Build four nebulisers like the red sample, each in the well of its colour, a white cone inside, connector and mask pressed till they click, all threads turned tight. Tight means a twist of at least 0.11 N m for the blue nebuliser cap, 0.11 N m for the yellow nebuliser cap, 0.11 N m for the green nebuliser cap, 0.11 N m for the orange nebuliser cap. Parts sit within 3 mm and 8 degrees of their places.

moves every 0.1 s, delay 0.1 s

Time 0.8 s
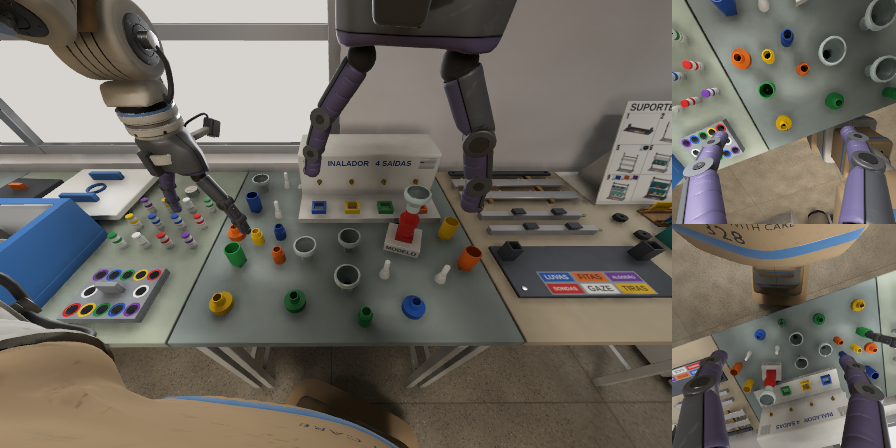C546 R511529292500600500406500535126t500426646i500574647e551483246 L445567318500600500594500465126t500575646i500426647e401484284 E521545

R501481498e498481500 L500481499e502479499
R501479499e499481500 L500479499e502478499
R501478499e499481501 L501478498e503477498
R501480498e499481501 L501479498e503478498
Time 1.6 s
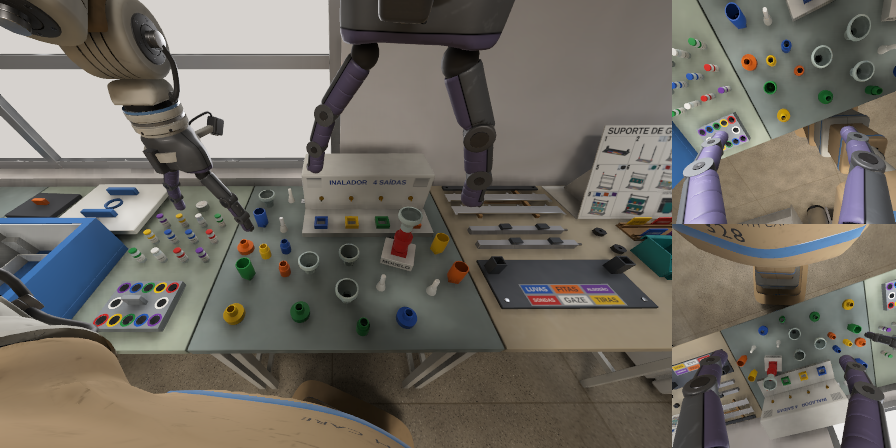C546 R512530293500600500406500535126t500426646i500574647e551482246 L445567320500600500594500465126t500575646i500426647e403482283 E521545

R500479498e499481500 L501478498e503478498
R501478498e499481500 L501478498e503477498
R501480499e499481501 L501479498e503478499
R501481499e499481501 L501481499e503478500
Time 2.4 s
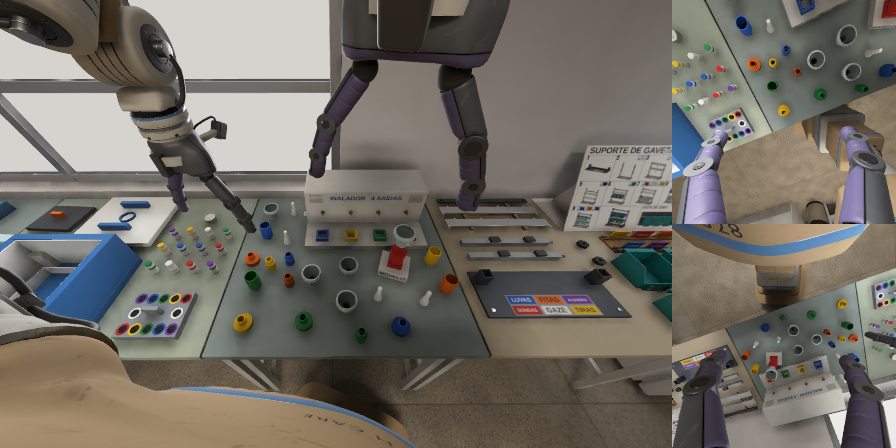C546 R512532294500600500406500535126t500426646i500574647e550482246 L445570321500600500594500465126t500575646i500426647e405480283 E521545

L501498499
hold
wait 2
L498497500501497499500
L494495504503492497500
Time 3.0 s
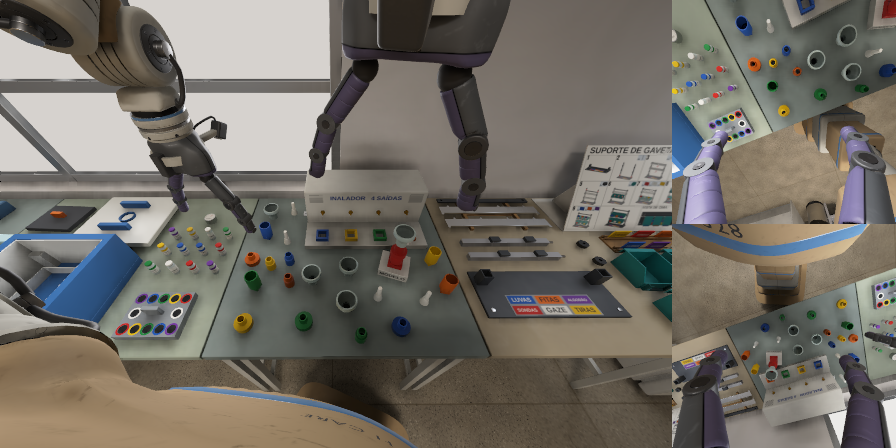C546 R512532294500600500406500535126t500426646i500574647e550482246 L445569321500600500594500466126t500575646i500426647e404480282 E521545

L488492509504485495500
L482491512505479493500e480507488
L477491515505473491500e474511484
L474491516505468488500e468518484
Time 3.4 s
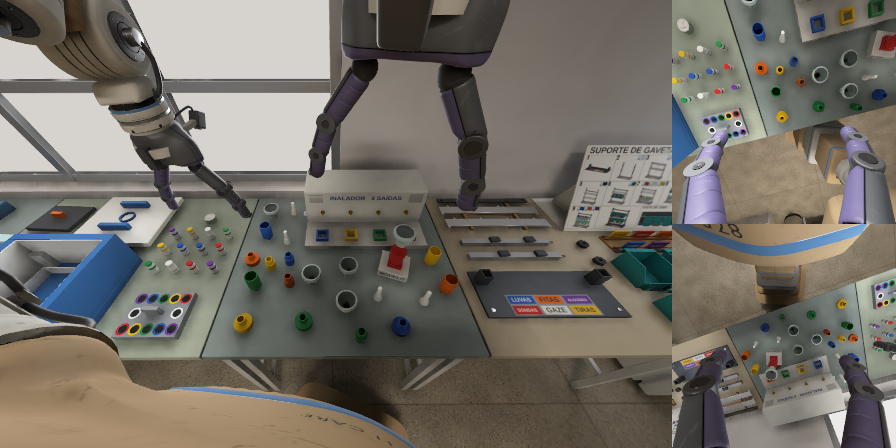C546 R512532294500600500406500535126t500426646i500574647e550482246 L439567326508599507599492491126t500575646i500426647e395484277 E521545

L471495516504464485500e463524483
L469500515502461483500e463531484
L471507514499459481500e463538487
L477514512496460479500e466545492
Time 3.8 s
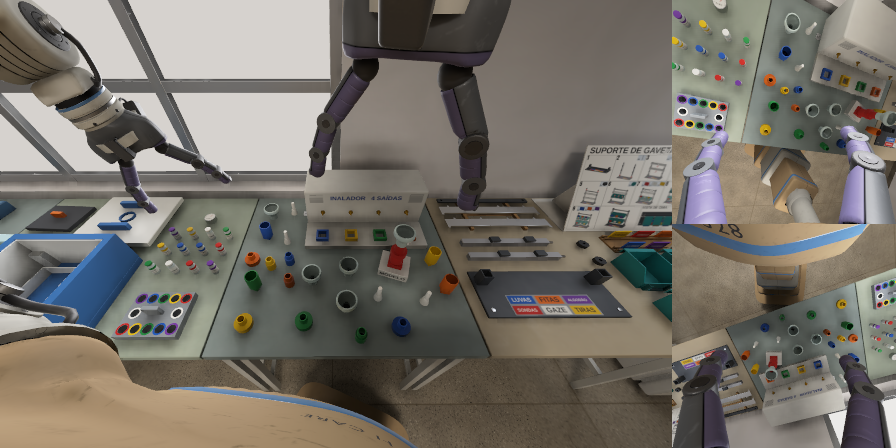C546 R512531294500600500406500535126t500426646i500574647e551482246 L426566334525595520585468543126t500575646i500426647e379498270 E521545

L484521511492461478500e469551498
L495528510489465478500e477553506
L507531510486469480500e485552515
L519532511484472481500e492551522
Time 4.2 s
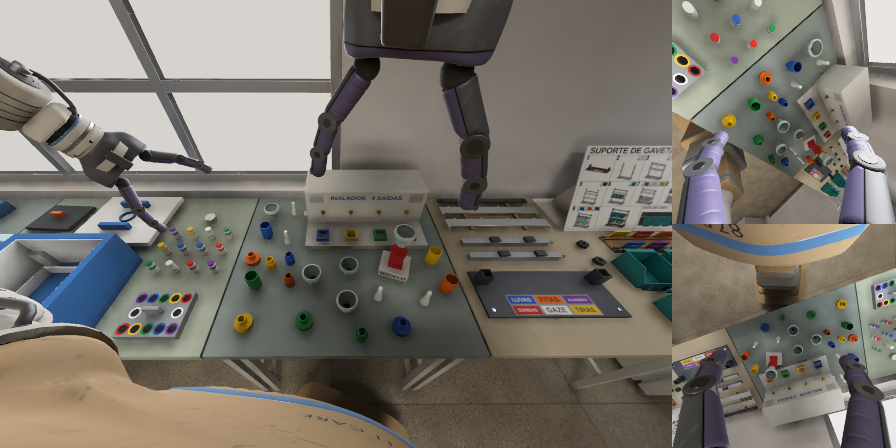C546 R512531294500600500406500535126t500426646i500574647e551482246 L422577339543586527534457584126t500575646i500426647e368521272 E521545

L529531510483476485500e500546529
L536528509482480488500e507541536
L540522507483485492500e513533537
L501498498500500500500
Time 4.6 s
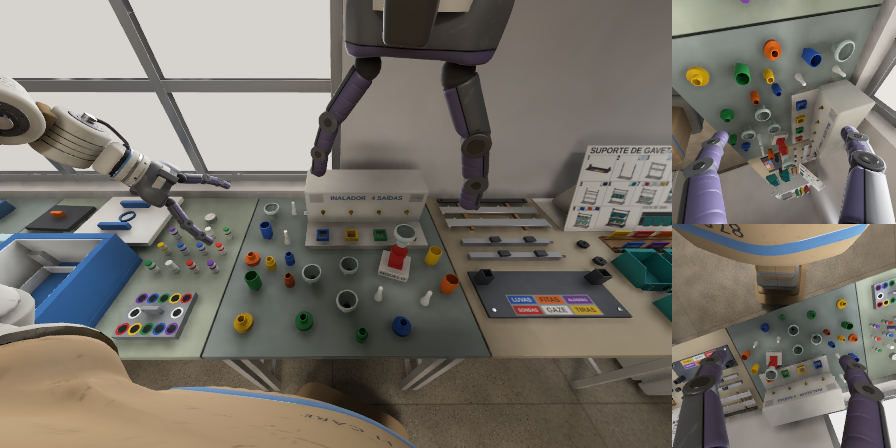C546 R513531294500600500406500535126t500426646i500574647e551482246 L435590344554582521496478597126t500575646i500426647e370538286 E521545

hold
hold
hold
hold
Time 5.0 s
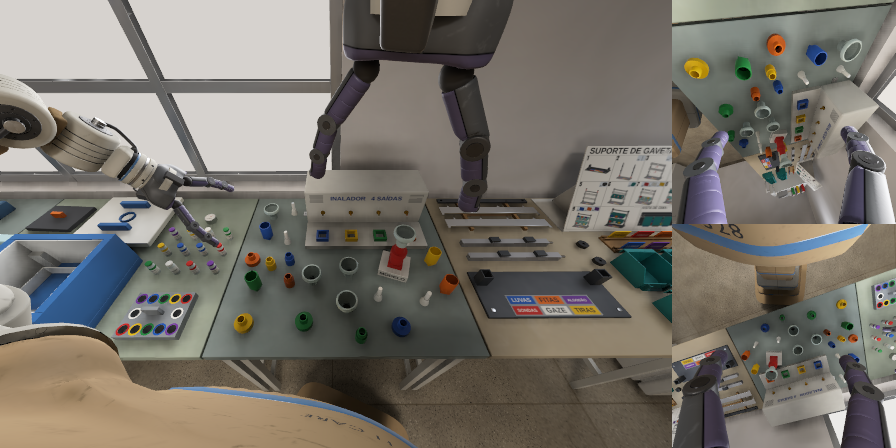C546 R512532294500600500406500535126t500426646i500574647e551482246 L433589344553582522498475597126t500575646i500426647e369535282 E521545

hold
R501500498500502501500
R500501497498508503500
R500504498495518506500
